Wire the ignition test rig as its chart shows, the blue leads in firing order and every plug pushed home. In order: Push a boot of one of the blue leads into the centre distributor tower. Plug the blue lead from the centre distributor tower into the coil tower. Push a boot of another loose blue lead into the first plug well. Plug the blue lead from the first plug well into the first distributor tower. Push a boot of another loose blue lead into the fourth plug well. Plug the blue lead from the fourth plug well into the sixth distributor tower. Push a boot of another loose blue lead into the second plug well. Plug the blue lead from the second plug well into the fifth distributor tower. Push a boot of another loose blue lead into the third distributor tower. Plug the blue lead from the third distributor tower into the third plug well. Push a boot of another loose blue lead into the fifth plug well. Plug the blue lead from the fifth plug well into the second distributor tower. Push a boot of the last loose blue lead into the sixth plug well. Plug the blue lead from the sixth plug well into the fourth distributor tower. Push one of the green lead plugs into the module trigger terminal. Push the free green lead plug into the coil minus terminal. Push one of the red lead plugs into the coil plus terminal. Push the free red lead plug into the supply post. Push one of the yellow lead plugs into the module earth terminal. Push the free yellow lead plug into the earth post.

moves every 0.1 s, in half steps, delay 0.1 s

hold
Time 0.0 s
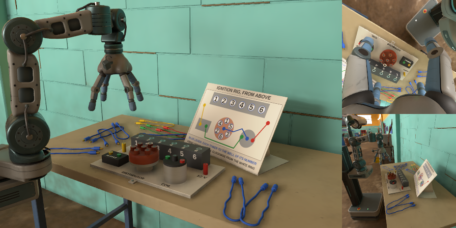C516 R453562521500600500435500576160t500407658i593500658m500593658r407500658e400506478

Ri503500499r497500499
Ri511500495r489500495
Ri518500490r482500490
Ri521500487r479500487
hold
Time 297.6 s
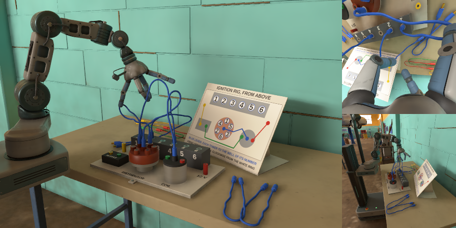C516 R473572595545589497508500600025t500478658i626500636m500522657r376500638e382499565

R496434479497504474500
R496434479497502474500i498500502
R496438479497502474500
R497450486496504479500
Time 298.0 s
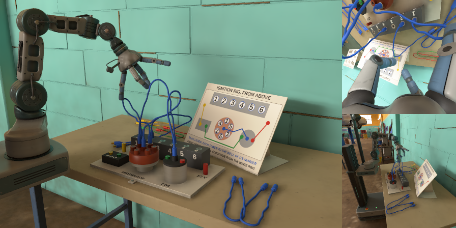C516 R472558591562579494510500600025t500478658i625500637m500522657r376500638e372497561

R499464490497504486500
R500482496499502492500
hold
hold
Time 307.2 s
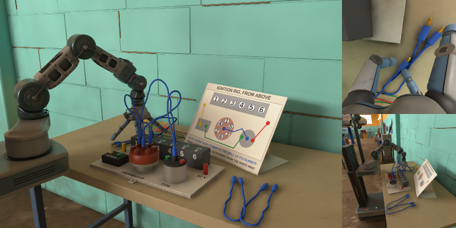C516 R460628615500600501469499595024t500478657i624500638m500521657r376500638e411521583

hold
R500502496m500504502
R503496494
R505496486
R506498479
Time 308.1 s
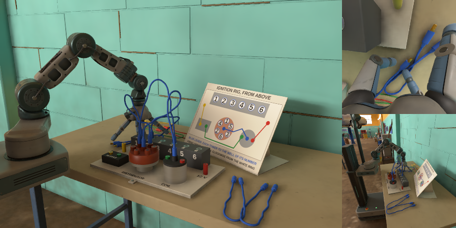C516 R462626610500600501469499595028t500478657i624500638m500525659r376500638e411519580

R499484506m500498499
Rm500498499
hold
hold
hold
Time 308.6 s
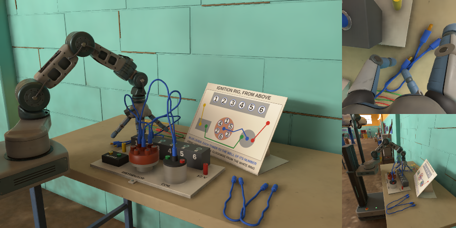C516 R461624610500600500469500595026t500478657i624500638m500523658r376500638e410518580

R493500505498484500500
R485502510498468502500
R480510514500460502500
R483520512500462500500
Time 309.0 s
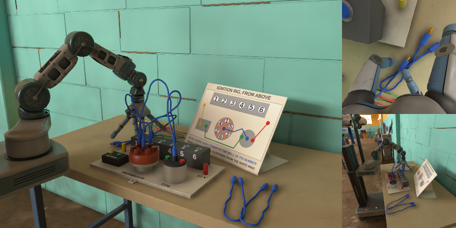C516 R459624612500600500455500590026t500478657i624500638m500523658r376500638e409518581

R489524507500476500500
R496520504500490500500r500500499
R500512500r500500499
hold
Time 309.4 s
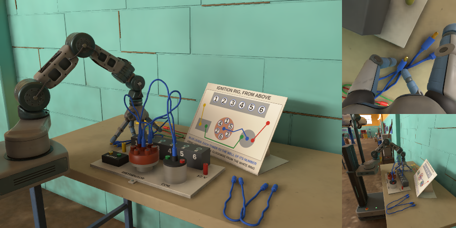C516 R457628613500600500442500582024t500478657i624500638m500521657r376500638e410519582

Rr501500499
hold
Rm500503502r502500501
Rr499500500
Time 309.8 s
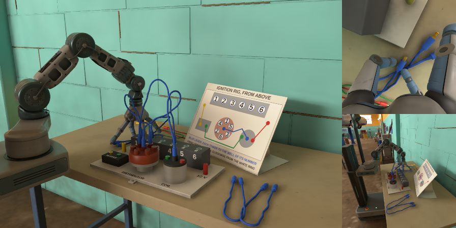C516 R457628613500600500442500582023t500478657i624500638m500520656r381500641e410520582

Rr498500499
Rm500504502
R500504500498502500500r499500499
R496506502498510500500r498500499
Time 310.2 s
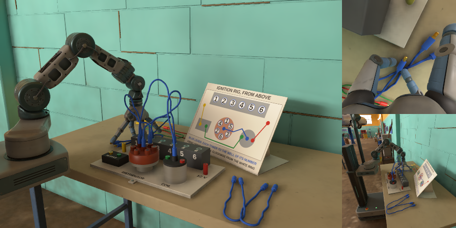C516 R457628613500600500443500582023t500478657i624500638m500520657r379500640e410520582

R492506501498516500500m500505503
Rr498500499
R496504500500504500500r497500497
Rm500508504
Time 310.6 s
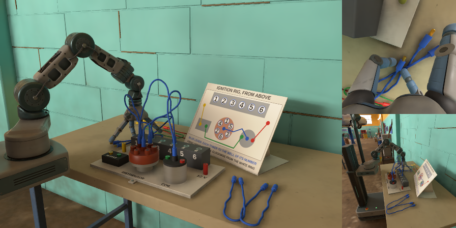C516 R457628613500600500449500586022t500478657i624500638m500519656r376500638e409519582

hold
Rm500509504
hold
Rm500510503
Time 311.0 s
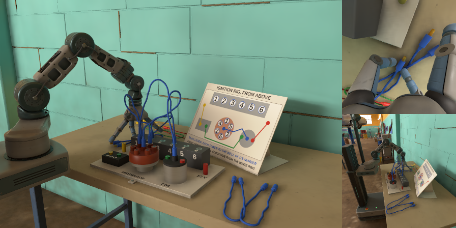C516 R457628613500600500449500586022t500478657i624500638m500519657r375500637e409519582

hold
Rm500511503r501500500
R500500498m500511504
R503496494r501500501
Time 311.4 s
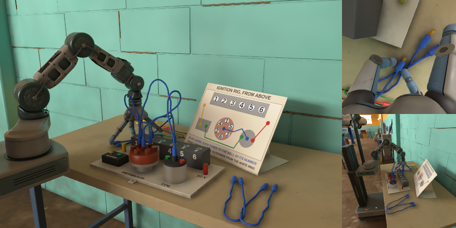C516 R457628613500600500449500586027t500478657i624500638m500524658r375500637e409519582

R507496489500498500500
R508500483500496500500
R508502481m500502500
R508502483498496500500m500498499
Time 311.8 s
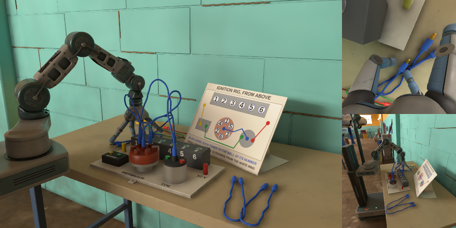C516 R458628610500600500447500585034t500478657i624500638m500531660r375500638e410518581

R507508489m500496499
R505512494m500494498
R502510496m500493498
Rm500493498r501500500
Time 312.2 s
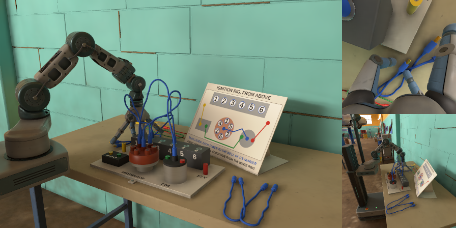C516 R459628609500600500446500584031t500478657i624500638m500528659r376500638e411519580

Rm500493498
Rm500493499r501500500
hold
Rr501500502
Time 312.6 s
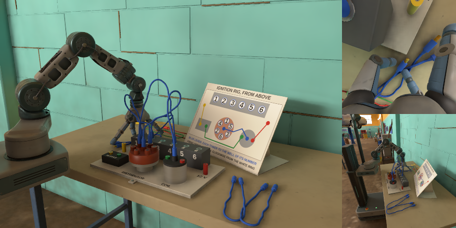C516 R459629609500600500446500584024t500478657i624500638m500521657r377500638e411519580

Rm500497500r502500502
Rr501500501
Rm500499500r499500500
hold
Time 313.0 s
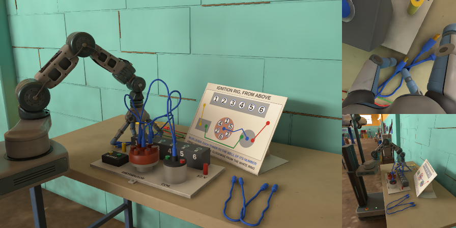C516 R459629609500600500446500584023t500478657i624500638m500520657r378500639e411519580

Rm500501500r498500499
Rr499500499
hold
Rm500501501
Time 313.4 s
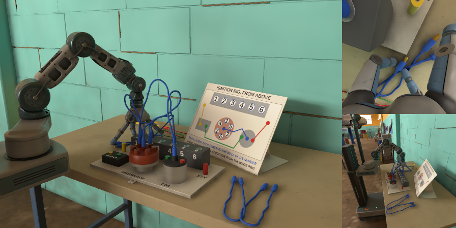C516 R459629609500600500446500584023t500478657i624500638m500520657r376500638e411519580

Rm500502501
R498498498500496500500
R496494498500492500500
R494498495500488500500m500502501
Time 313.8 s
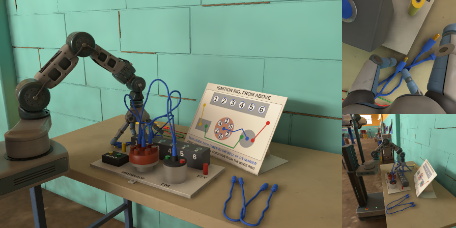C516 R459628608500600500444500583024t500478657i624500638m500521657r376500638e410518580

R494504495498486500500
R496506496500488500500
hold
Rm500502501
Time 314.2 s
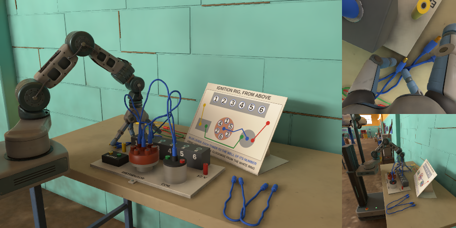C516 R458629608500600500437500578024t500478657i624500638m500521657r376500638e410518579

hold
hold
hold
hold
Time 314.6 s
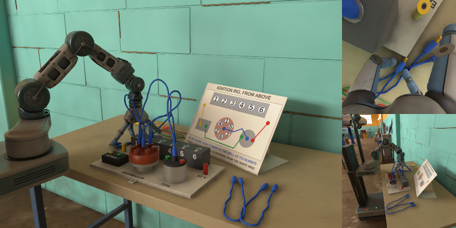C516 R458629608500600500437500578025t500478657i624500638m500522657r376500638e410518579

Rt500505500m500496500
Rm500495500
Rt500505500
Rt500505500m500495500
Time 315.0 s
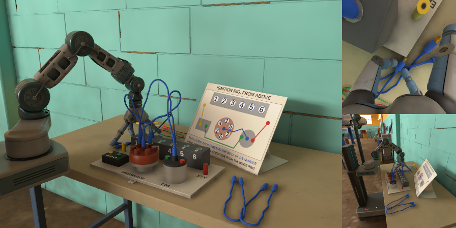C516 R458629608500600500437500578016t500483657i624500638m500518657r376500638e410518579

Rt500505500m500495500
Rt500505500m500495500
Rt500503499i499500501m500495498r501500500
Rt500507497i496500504m500490495r503500502
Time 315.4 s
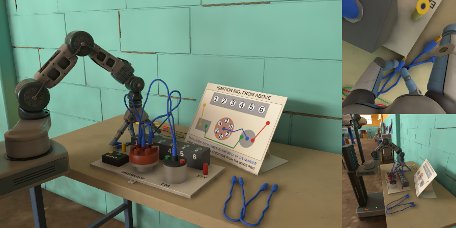C516 R458628608500600500437500578012t500486658i624500638m500517658r376500638e410518579

R500502500i494500505m500489495r505500505
R500494502498500500500r505500504
R500486504i495500504r505500504
R499478506i494500505r507500505e486496499
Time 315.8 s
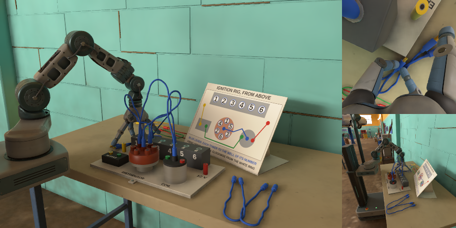C516 R458628608500600500437500578006t500489657i619500643m500513657r380500642e410518580

R498474504i493500505r506500504e484496496
R495474506t500502499m500496498
R498478504t500498502i502500498m500504503r498500499
Rt500501502i512500491m500500503r489500492
